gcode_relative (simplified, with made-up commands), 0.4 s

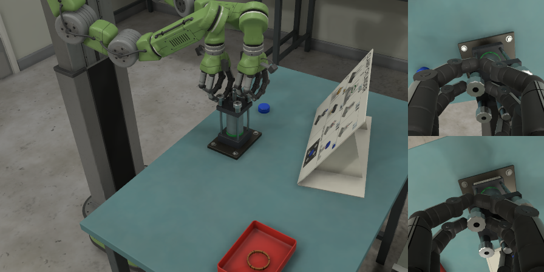R 523 -25 191, 0 0 -100, 24 97 0, 0, tips 19 -8 143, 18 4 141, -18 19 146, -18 -18 146. L 621 31 191, 0 0 -100, -24 -97 0, 0, tips 18 10 142, 18 -4 141, -18 -18 146, -18 18 146. Base. Camera 1224 -984 935, -49 62 -61, 81 59 -5

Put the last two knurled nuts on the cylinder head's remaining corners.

T1 G91 G1 X0.4 Y-0.8 Z0.1 A0.0 B0.0 C2.6 S3.7
T1 M100 (thumb) 0.0 -8.1 3.2
T1 M100 (index) 0.0 9.4 4.7
T1 M100 (middle) 0.0 9.4 4.5
T1 M100 (ring) 0.0 -9.4 4.6
T2 G91 G1 X-0.2 Y1.1 Z-0.1 A0.0 B0.3 C2.5 S4.1
T2 M100 (thumb) 0.0 5.6 2.7
T2 M100 (index) 0.0 -9.6 4.4
T2 M100 (middle) 0.0 -10.4 5.0
T2 M100 (ring) 0.0 11.1 5.0
